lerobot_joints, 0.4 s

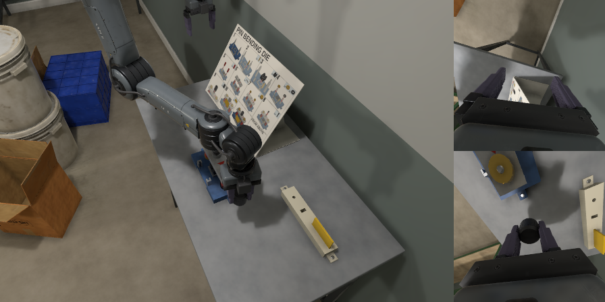R joints 3 3 38 88 0 -92 39, 372 -505 112, 0 -1 -100, 97 23 0, 39. L joints -37 -1 -2 138 -11 -101 -46, 220 220 213, 0 0 -100, 84 54 0, 94. Torso joints 669. Base. Camera 349 -947 818, -2 65 -76, 100 2 -1
{"right_j1.pos": 3.5, "right_j2.pos": 2.9, "right_j3.pos": 37.7, "right_j4.pos": 88.1, "right_j5.pos": -0.2, "right_j6.pos": -92.3, "right_j7.pos": 39.4, "right_grip.pos": 41, "left_j1.pos": -37.0, "left_j2.pos": -1.5, "left_j3.pos": -1.7, "left_j4.pos": 138.1, "left_j5.pos": -10.6, "left_j6.pos": -101.4, "left_j7.pos": -46.2, "left_grip.pos": 100, "t1.pos": 668.7, "forward.pos": 0.0, "left.pos": 0.0, "turn_left.pos": 0.0}

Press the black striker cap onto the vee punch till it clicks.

{"right_j1.pos": -6.0, "right_j2.pos": -1.0, "right_j3.pos": 28.7, "right_j4.pos": 108.0, "right_j5.pos": 8.6, "right_j6.pos": -102.5, "right_j7.pos": 55.4, "right_grip.pos": 31, "left_j1.pos": -37.0, "left_j2.pos": -1.5, "left_j3.pos": -1.8, "left_j4.pos": 138.1, "left_j5.pos": -10.6, "left_j6.pos": -101.4, "left_j7.pos": -46.1, "left_grip.pos": 100, "t1.pos": 668.7, "forward.pos": -0.2, "left.pos": -0.1, "turn_left.pos": 0.0}
